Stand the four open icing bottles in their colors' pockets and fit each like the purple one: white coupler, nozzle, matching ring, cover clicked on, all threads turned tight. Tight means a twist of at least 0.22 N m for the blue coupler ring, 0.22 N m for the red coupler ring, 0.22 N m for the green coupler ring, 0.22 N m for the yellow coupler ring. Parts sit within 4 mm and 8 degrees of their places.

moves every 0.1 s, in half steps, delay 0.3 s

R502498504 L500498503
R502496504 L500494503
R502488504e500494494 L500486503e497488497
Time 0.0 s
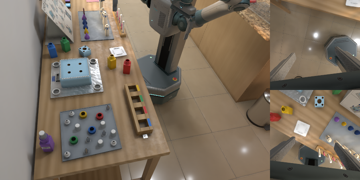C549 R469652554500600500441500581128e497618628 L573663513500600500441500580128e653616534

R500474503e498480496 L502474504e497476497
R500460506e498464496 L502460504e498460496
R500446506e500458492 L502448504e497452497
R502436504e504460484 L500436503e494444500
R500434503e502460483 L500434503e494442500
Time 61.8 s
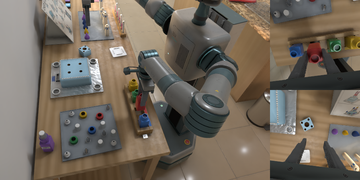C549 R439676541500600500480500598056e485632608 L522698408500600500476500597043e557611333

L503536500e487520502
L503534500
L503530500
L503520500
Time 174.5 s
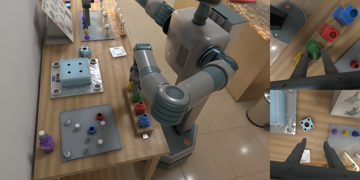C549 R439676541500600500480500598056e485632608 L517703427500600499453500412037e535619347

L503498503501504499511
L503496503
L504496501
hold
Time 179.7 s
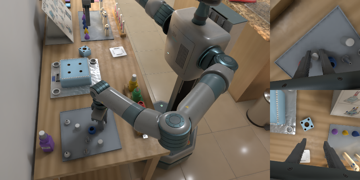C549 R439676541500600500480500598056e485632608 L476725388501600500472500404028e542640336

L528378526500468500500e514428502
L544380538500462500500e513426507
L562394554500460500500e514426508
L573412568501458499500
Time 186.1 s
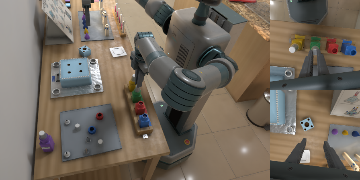C549 R439676541500600500480500598056e485632608 L518689428501600500547500412012e541603348

L503500500
L503506500
L503514500
L503520500
L503522500
L504526498
L504532498
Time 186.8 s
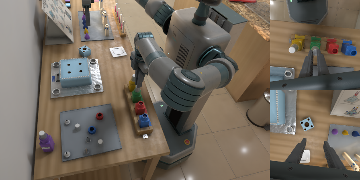C549 R439676541500600500480500598056e485632608 L518690428501600500547500412012e541604348

L504532498
hold
L504532498
hold
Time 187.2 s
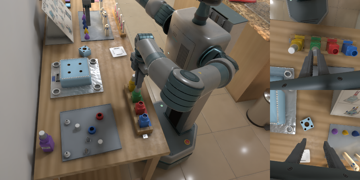C549 R439676541500600500480500598056e485632608 L518691428500600499548500412012e540605348

hold
L504512498
L504496498503500500523
L504494498
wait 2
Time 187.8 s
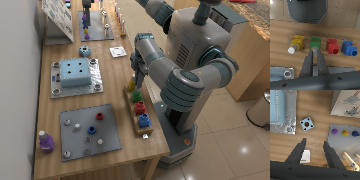C549 R439676541500600500480500598056e485632608 L518691428500600499548499412012e540605349

L504494501500500500500
hold
L501500499
L501514499e494504503
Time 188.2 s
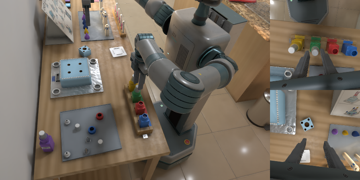C549 R439676541500600500480500598056e485632608 L518690428500600500548500412035e541605348

L503528500
L503528500
hold
hold
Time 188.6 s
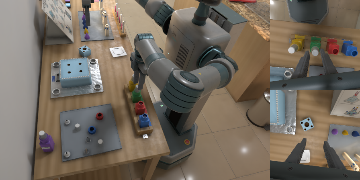C549 R439676541500600500480500598056e485632608 L518691428500600500548500412035e541605348

hold
L504500498500500500465
hold
hold
hold
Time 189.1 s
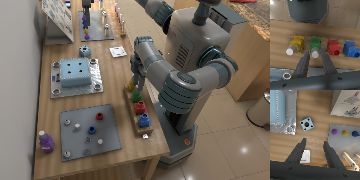C549 R439676541500600500480500598056e485632608 L518694428500600500548500412035e540606348

L503500500
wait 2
L503488500
L503478500
L503478500
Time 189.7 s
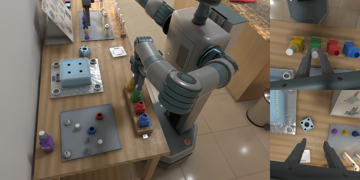C549 R439676541500600500480500598056e485632608 L518694428500600500548500412025e540606348

hold
L503492500
hold
hold
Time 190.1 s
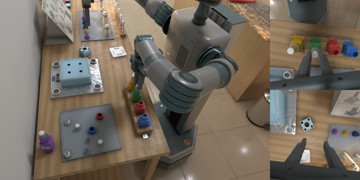C549 R439676541500600500480500598056e485632608 L518692428501600500548500412023e540605348

L503506500
L503514500
L503516500
L503512500500500500513
hold
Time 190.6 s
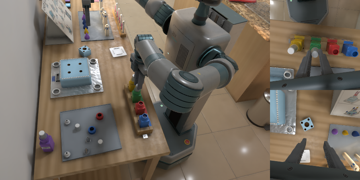C549 R439676541500600500480500598056e485632608 L518692428501600500548500412023e540605348

L503504500
hold
hold
hold
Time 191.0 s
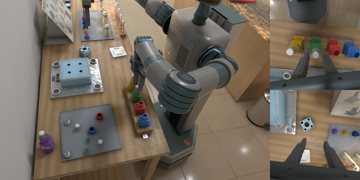C549 R439676541500600500480500598056e485632608 L518694428501600500548500412036e539606348

L504494498
L501472499
L494452495
L461452480501496501500e518482495
L425466463501490501500e511500491
L396484450500484500500e500514492
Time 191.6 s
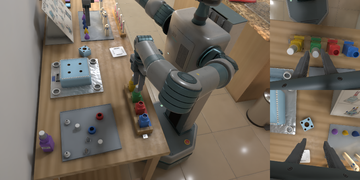C549 R439676541500600500480500598056e485632608 L517692428501600500548500412036e540606348

L385494445500480500500e489522498
L380498444499478501500e483522504
L382498445499476501500e478522509
L382498445499476501500e472522515
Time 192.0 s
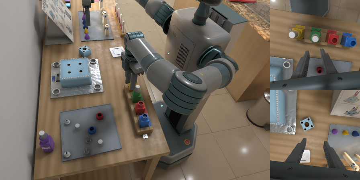C549 R439676541500600500480500598056e485632608 L502686421501600501554500416036e542605347

L382500445499478501500e468522520
L380500444500478503500e464522524
L380502444500478503500e459524530
L380504444497476503500e455524537
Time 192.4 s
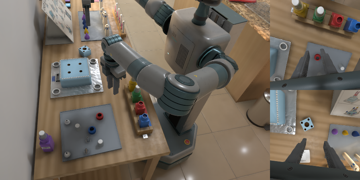C549 R439676541500600500480500598056e485632608 L484686413501600501564500423036e539608348

L380510444497476503500e449530543
L382516445497476503500e444538549
L383526447499478501500e444542555
L388538448500478503500e439550560
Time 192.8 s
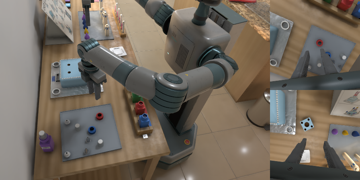C549 R439676541500600500480500598056e485632608 L461687402501600501575500434036e531613354

L395554452497478503500e439558566
L411576458497478503500e443570562
L431592469497478503500e450574554
L457590479497482503500
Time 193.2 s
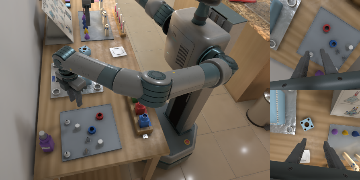C549 R439676541500600500480500598056e485632608 L444692395501600501582500443036e524618361

L480576489500486503500
L496548496
L501524499499496501500
L503504500499498501500
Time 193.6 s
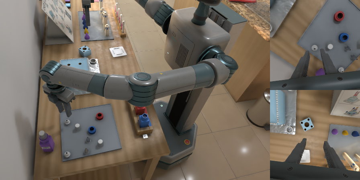C549 R438676541500600500480500598056e485632608 L432706390501600501588499453036e515629369

hold
hold
L503498500
hold
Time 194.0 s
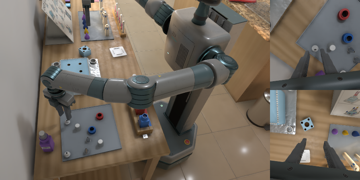C549 R439676541500600500480500598056e485632608 L432711389500600500589500455036e515633370

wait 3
L504518501500500500495
L504538501
L506552500
L504550498
L503542500
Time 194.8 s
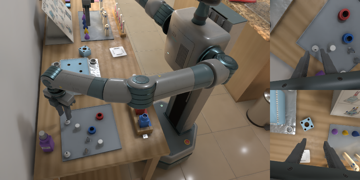C549 R439676541500600500480500598056e485632608 L432712390500600500590500455030e514635370

L503534500e493522510
L503520500e498510509
hold
hold
